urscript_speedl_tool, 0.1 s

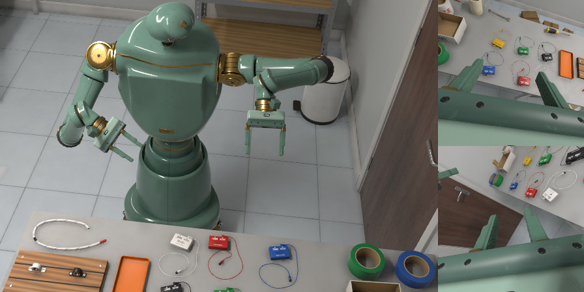R -205 1255 1185, 84 38 -39, -54 58 -61, 44. L 200 1169 1127, -1 63 -77, -100 2 3, 91. Camera 1533, 4 71 70, 100 -5 0

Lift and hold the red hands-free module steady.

speedl(in_tool([0.064, -0.038, 0.169, 0.02, -0.18, 0.84]), a=5) # right
rq_move(186) # right
speedl(in_tool([-0.041, 0.143, 0.187, -0.09, -0.50, -0.05]), a=5) # left
rq_move(54) # left
